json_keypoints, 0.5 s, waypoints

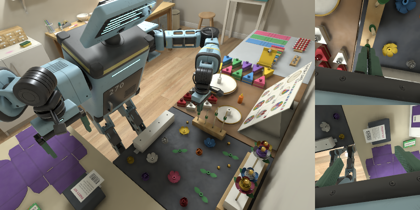R 321 -382 364, 0 0 -100, 0 -100 0, 110. L 450 186 123, 0 0 -100, 0 -100 0, 4. Base. Camera 772 -450 819, -51 52 -68, 76 65 -7
{"right": {"points": [320.9, -381.7, 484.0, 321.1, -316.5, 364.0, 321.2, -446.5, 363.9]}, "left": {"points": [449.9, 186.3, 242.6, 449.6, 173.8, 122.6, 449.5, 198.3, 122.5]}, "base": [0.0, 0.0, 0.000]}

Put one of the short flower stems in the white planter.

{"right": {"points": [320.8, -381.5, 484.6, 320.8, -316.4, 364.6, 320.8, -446.4, 364.6]}, "left": {"points": [448.7, 186.6, 269.6, 448.7, 173.4, 149.6, 448.6, 199.6, 149.6]}, "base": [-0.1, 0.2, 0.000]}
